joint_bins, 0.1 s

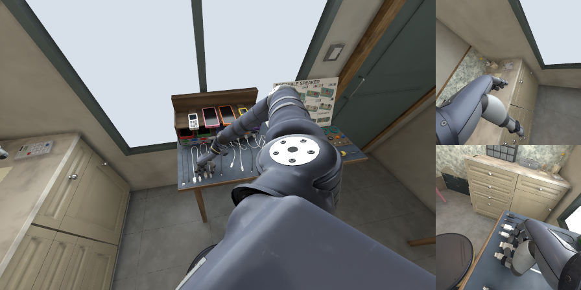R joints 64 69 -117 85 -17 34 95, 378 -323 3, -28 32 -91, 69 72 4, 4, tips 18 33 106, 18 60 108, 6 44 69, -9 40 61, -21 39 55. L joints 84 15 -50 88 45 -108 51, 608 60 454, 0 0 -100, -100 0 0, 96, tips 15 12 123, 21 -106 124, 4 -106 125, -13 -107 122, -28 -104 102. Torso joints 844. Base. Head -53 50. Camera 97 -62 691, 39 -51 -76, -79 -61 0

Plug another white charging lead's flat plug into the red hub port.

128 126 129 122 129 132 128 2 128 128 128 128 128 128 128 128 128 127 129 128 128 128 128 128 128 128 128 128 128 128 255 128 128 128 128 128 128 128 128 128 128 128 128 128 128 128 128 128 128 128 128 128
